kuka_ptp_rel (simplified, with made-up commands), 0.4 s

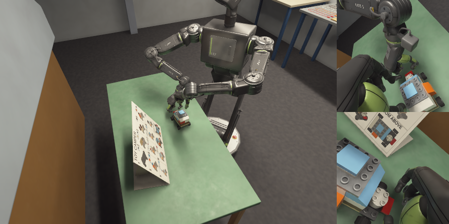R joints 64 45 -111 123 17 -85 129, 372 -180 792, 2 11 -99, 87 -50 -4, 28, tips 16 17 108, 16 75 109, 6 44 65, -10 42 57, -22 41 52. L joints 84 12 -95 75 121 -64 -68, 430 -76 946, -2 -3 -100, 52 85 -4, 25, tips 16 -19 124, 15 -75 126, 6 -44 74, -10 -40 66, -22 -39 59. Torso joints 456. Base. Camera 1228 384 1773, -58 -42 -69, -55 84 -5

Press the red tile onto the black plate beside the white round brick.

R: PTP_REL {A1 10.14, A2 16.11, A3 -2.06, A4 9.85, A5 1.27, A6 10.02, A7 -21.74}
R: GRIP(47.0)
R: SET_thumb({thumb_x -0.7, thumb_y -7.0, thumb_z 10.5})
R: SET_index({index_x -0.9, index_y 5.5, index_z 9.6})
R: SET_middle({middle_x 0.0, middle_y -1.0, middle_z 6.3})
R: SET_ring({ring_x 0.1, ring_y -0.5, ring_z 3.8})
R: SET_little({little_x 0.8, little_y -0.9, little_z 4.0})
L: PTP_REL {A1 1.22, A2 -0.24, A3 -0.08, A4 0.78, A5 -0.78, A6 -0.36, A7 1.73}
